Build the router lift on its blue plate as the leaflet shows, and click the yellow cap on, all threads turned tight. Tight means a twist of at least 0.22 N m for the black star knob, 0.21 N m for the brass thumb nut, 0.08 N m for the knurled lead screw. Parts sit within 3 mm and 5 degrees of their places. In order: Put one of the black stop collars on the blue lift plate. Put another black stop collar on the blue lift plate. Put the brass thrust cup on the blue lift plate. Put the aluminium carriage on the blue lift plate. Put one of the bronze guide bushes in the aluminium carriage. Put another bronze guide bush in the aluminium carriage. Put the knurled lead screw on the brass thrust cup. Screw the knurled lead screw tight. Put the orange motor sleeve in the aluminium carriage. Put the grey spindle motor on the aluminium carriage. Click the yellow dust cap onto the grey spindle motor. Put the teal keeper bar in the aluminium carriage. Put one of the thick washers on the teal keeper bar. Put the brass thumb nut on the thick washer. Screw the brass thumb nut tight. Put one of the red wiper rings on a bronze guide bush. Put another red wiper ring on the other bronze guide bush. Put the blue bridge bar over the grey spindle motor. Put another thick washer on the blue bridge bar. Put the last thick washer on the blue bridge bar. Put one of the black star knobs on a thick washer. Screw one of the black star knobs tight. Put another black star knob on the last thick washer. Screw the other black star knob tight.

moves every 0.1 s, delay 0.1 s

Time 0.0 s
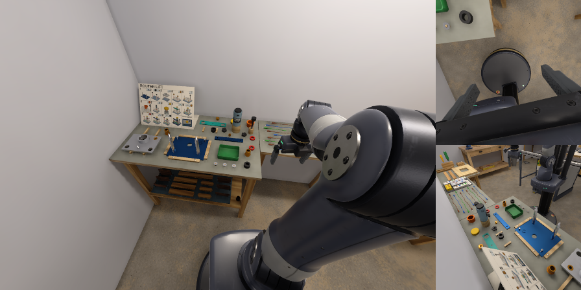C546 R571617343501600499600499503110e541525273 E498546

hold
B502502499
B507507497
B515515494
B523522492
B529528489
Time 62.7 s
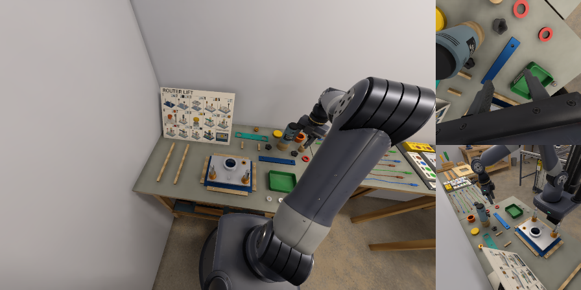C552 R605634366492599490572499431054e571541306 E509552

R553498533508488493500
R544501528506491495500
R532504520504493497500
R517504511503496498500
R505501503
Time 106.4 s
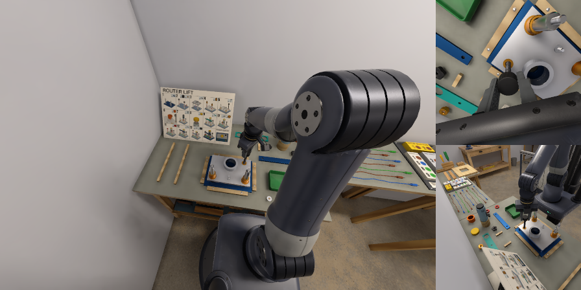C552 R536643353501600499429500430031e540528291 E509552

hold
R501499500501502500510
hold
hold
hold
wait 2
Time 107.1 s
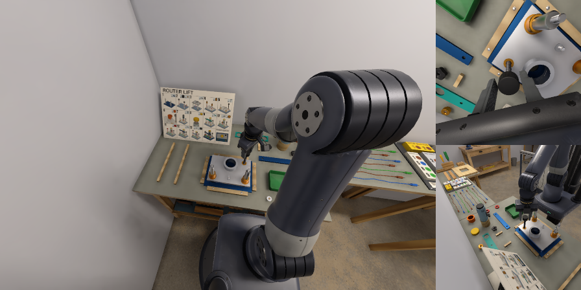C552 R536643353501600500428500431041e540528291 E509552

R500485499
R503469501500500500540
R518464508500498500500
R534465517499495500500
R546471523499494500500
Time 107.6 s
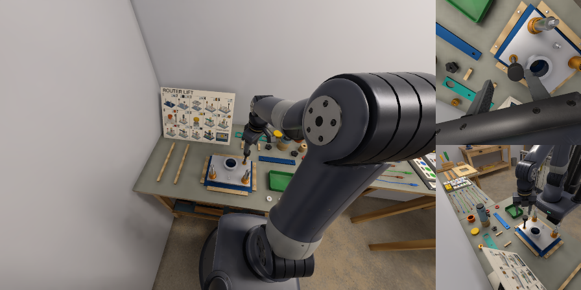C552 R543629357501600499430500429064e543526286 E509552

R551478526500494500500
R554483528500493500500
R555486528500492500500
R556491528500492499500
R556494529501492499500
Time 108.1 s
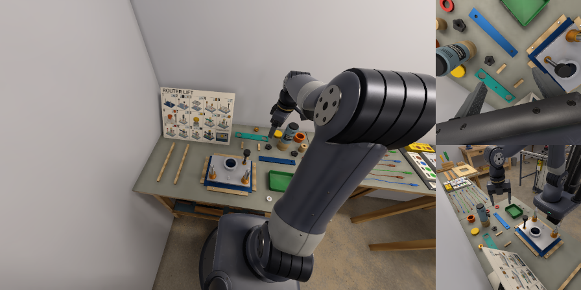C552 R569620371500600499439499421081e550530294 E509552

R556497529501492500500
R555501528500492500500
R555507528500492499500
R555512528501492499500
R553519527501492499500
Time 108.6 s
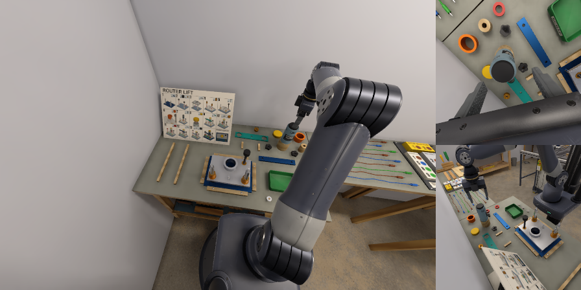C552 R603621388500600499454499411081e568546314 E509552

R550526525500492499500
R544536523500492500500
R537544520501492500500
R528551515501493499500
R520555510501494499500
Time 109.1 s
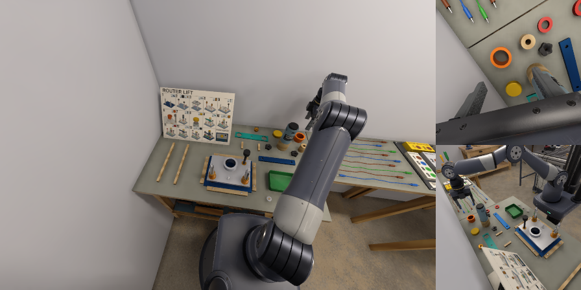C552 R626643400500600499467499405081e583571329 E509552

R510549506501496500500
R503536502501497500500
R500519500
R500506499
hold
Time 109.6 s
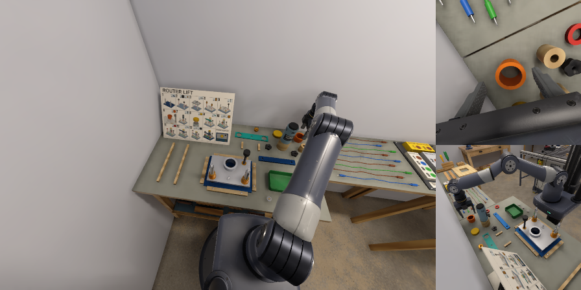C552 R629659401500600499472499404081e586581332 E509552

hold
hold
hold
R498498499
hold
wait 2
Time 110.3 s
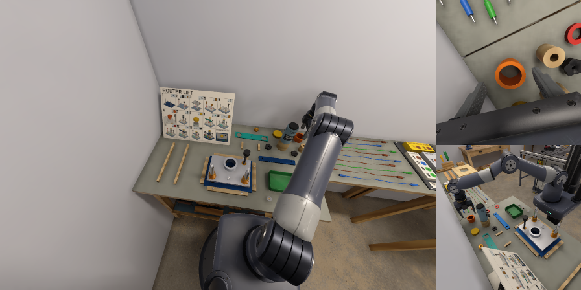C552 R629659401500600499472499404081e586580332 E509552

R497509499
R495518498
R496518499
R498512499
R499506499
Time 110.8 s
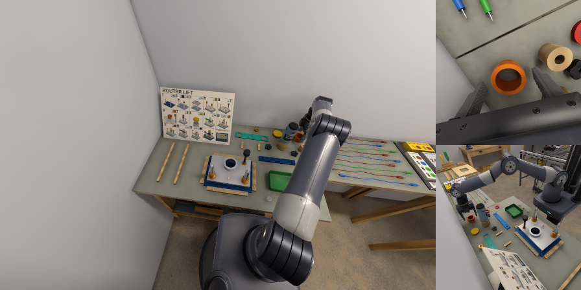C552 R627666401500600499472499404081e586582332 E509552

hold
hold
R500499499500500499460
R500500499500500499460
R499499499500500500460
R500499499
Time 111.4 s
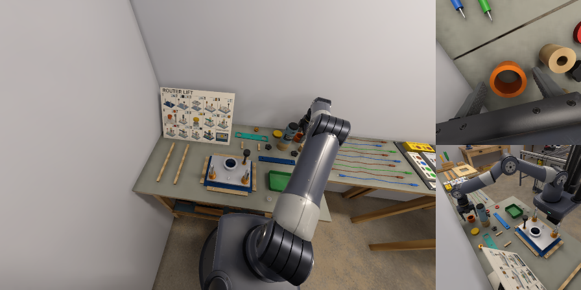C552 R627667401501600499472499404081e586582333 E509552

hold
R500500499500500500460
R499499499500500500460
R499499500500500500460
R500499500500500500490
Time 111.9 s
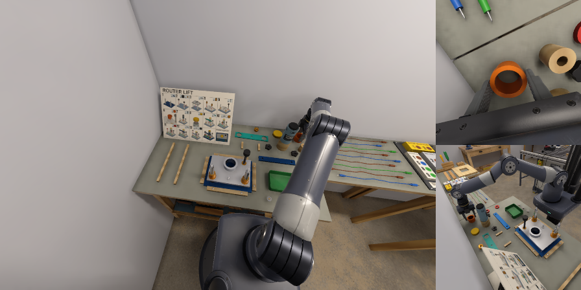C552 R627667401500600499472499404058e586582333 E509552

R500499499500500500490
R500499499500500500490
hold
hold
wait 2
R499481499
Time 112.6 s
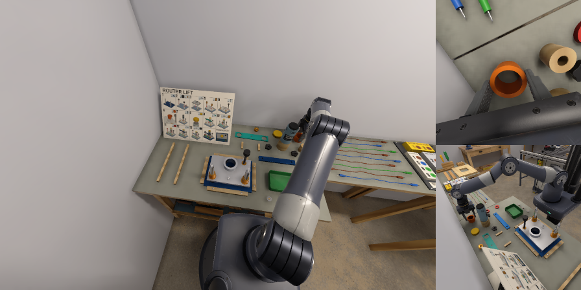C552 R627667401500600499472499404058e586583333 E509552

R498461498
R495445497
R490438495500499500500
R485436492
R480438489
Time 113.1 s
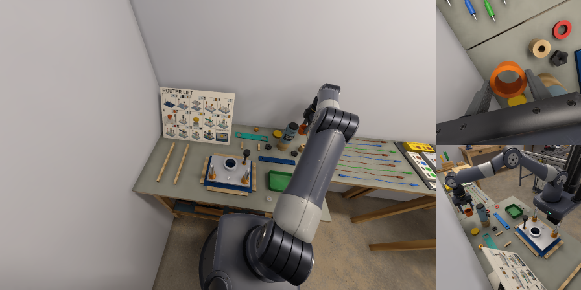C552 R624642400501600499473500404058e581567327 E509552

R473441486
R467444484
R462451481
R457456478
R451461476500499500500
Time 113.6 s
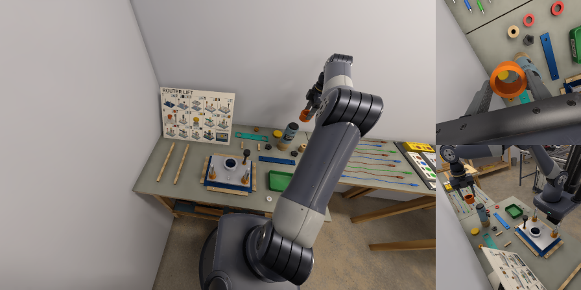C552 R607612392501600499473500404058e568546314 E509552

R448467475
R445475473
R443482472
R441488472
R441495472
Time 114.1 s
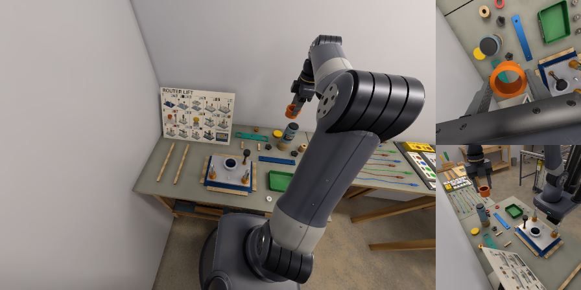C552 R580598379502600500474500404058e555533299 E509552

R442502472
R442508471499499501500
R443516472
R445522473
R448529475
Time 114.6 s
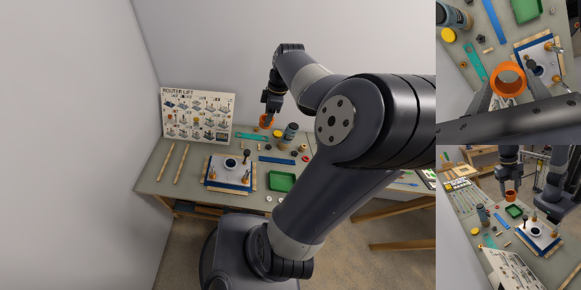C552 R545602363502600499475500403058e542525280 E509552

R452536477
R458545479
R464551482
R473556487
R481558491
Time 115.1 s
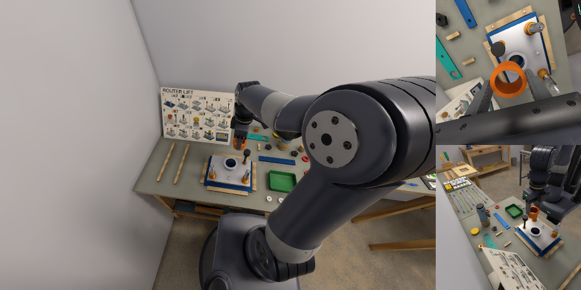C552 R523623352502600499475500403058e538525280 E509552

R490551495
R496539498501499500500
R499521499
R501506499
hold
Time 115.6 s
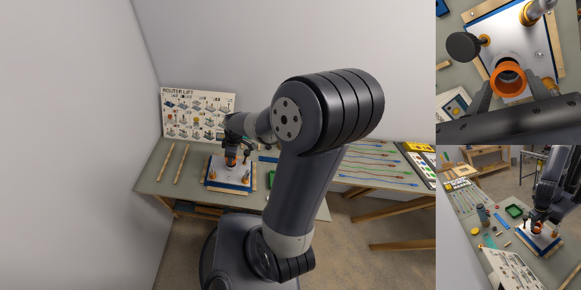C552 R517647350502600500476500403058e533529292 E509552

hold
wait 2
R501500500
R502500500
hold
hold
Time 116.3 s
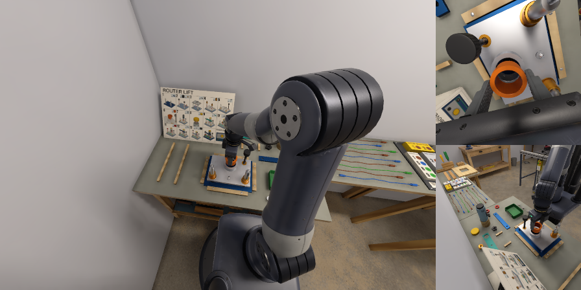C552 R518647350501600500476500403058e533529292 E509552

hold
R500507500499500501500
R501515500
R501519500
R501518499
R501516499
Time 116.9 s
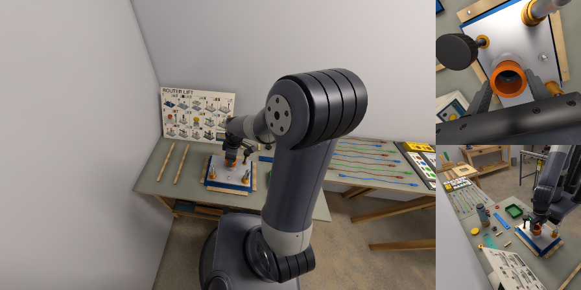C552 R518654350501600499476499403058e532532298 E509552

R501512499
R500506499
hold
hold
R500502500499500501513
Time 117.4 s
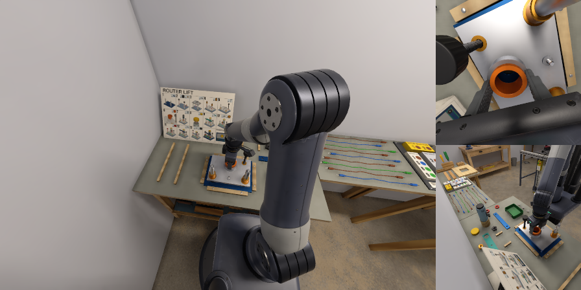C552 R518658350501600500476500403058e531533300 E509552

hold
hold
R501502500
hold
hold
R502484501
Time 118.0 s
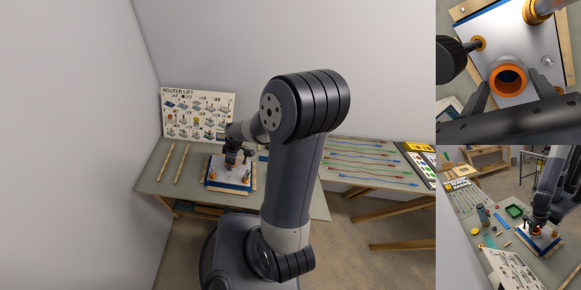C552 R518658350500600499476499403070e531533300 E509552

R505464503499500500510
R518452507500499500500
R532450513500498500500
R543456520500498500500
R551465524
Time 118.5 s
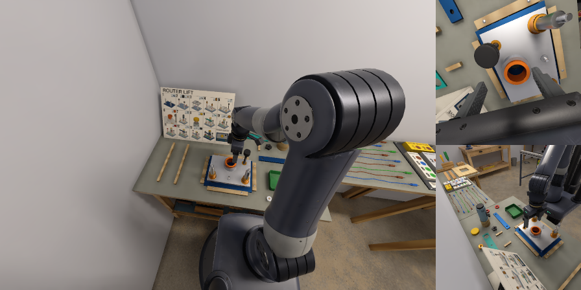C552 R527637355500600499477499403080e539527288 E509552

R557474525500498499500
R559479526500497499500
R561483527
R560488528500498500500
R561491528
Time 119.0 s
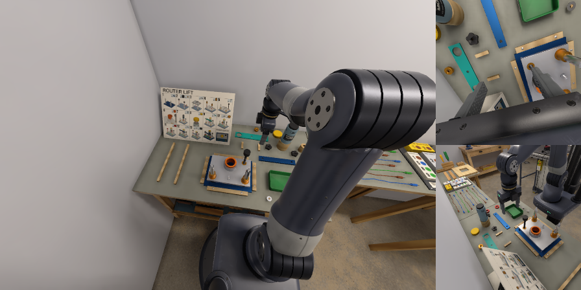C552 R555624367500600499480499402080e547529293 E509552

R562493528501498499500
R561496528501498499500
R559499527500498499500
R551503523
R538505517501499499500
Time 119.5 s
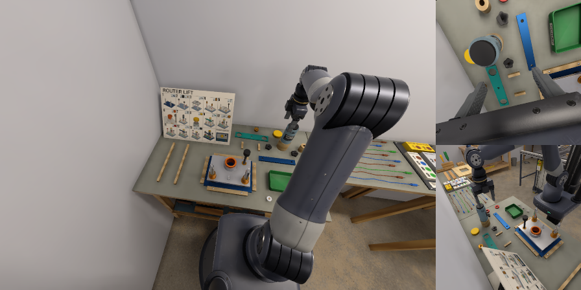C552 R589621382500600499484499401080e560539307 E509552

R520504508
R506501502
hold
R499499499500500500500
hold
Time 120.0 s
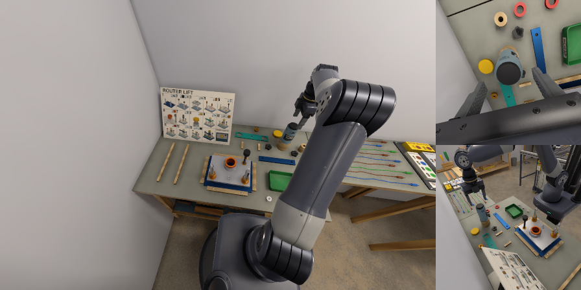C552 R599623387501600499485499401080e566544313 E509552

R499502499
R499513500
R499525500
R500532500
R500532499
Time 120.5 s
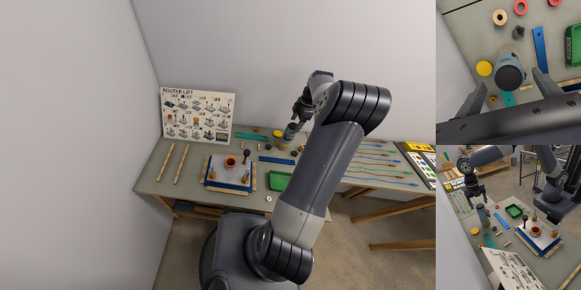C552 R599630388500600499485499401080e566545314 E509552

R500527499
R500521499
R500511499
R500503499
hold
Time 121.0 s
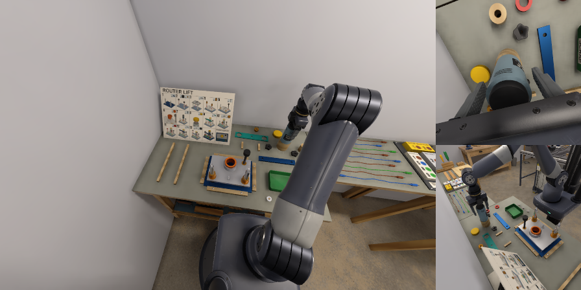C552 R599642387500600499485499401080e568549318 E509552

R500499499500500500460
R500499499500500500460
R500499499500500500460
R500499499500500500460
R500499499500500500460
R500499499501500500490
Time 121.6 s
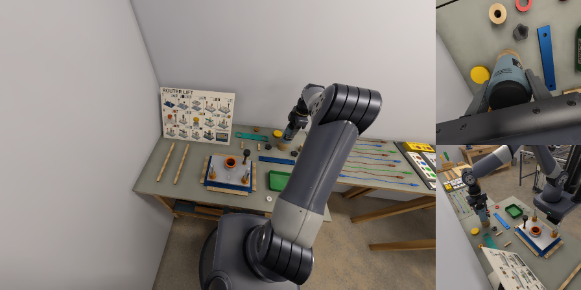C552 R599642388500600499485499401058e568549318 E509552

R500499499500500500490
R500499499500500500490
hold
hold
hold
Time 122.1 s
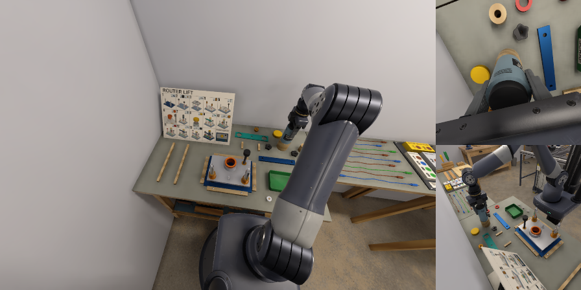C552 R599642387500600499485499401058e568549317 E509552

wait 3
R499499499
R499499498
hold
hold
R499485499
R499470499
R500456499
R498451498
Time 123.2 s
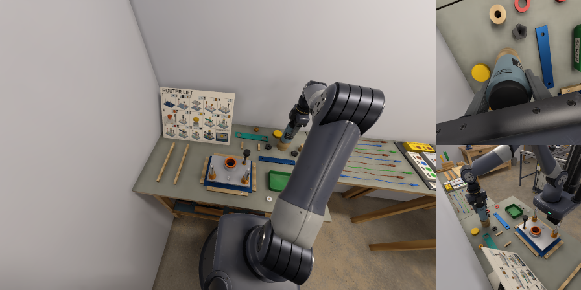C552 R598636387500600499485499401058e567547316 E509552

R490449495
R479452490
R468458484
R462464481
R458469479
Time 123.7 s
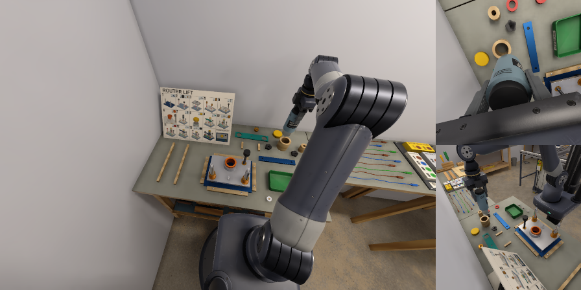C552 R590613383501600499485499401058e560538306 E509552

R456473478
R454476478
R453479478
R452482477
R452485476
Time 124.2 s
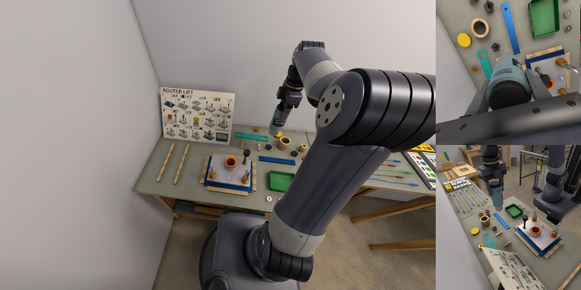C552 R563599371501600499485499401058e547527287 E509552

R452489476
R451493476
R451498476
R452504476
R455514478
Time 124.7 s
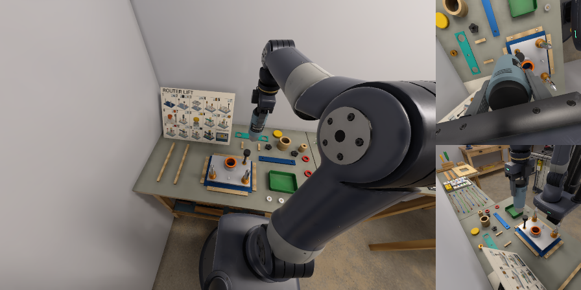C552 R536597358501600500485500401058e541524274 E509552

R459523480
R468532484
R477539488
R488537494
R496529498
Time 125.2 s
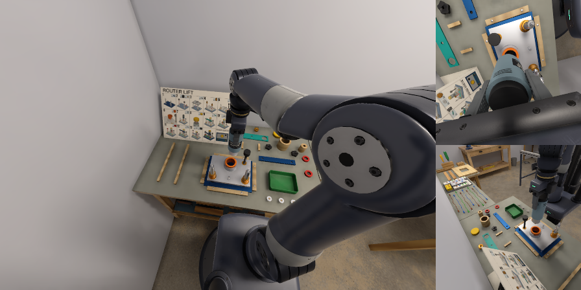C552 R519612350501600500485500401058e539524274 E509552

R500514499
hold
hold
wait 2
R502497500
hold
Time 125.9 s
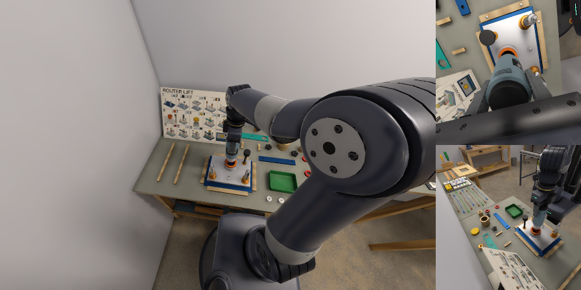C552 R517621350501600500485500401058e538525277 E509552

hold
R501497500
hold
hold
R501505499
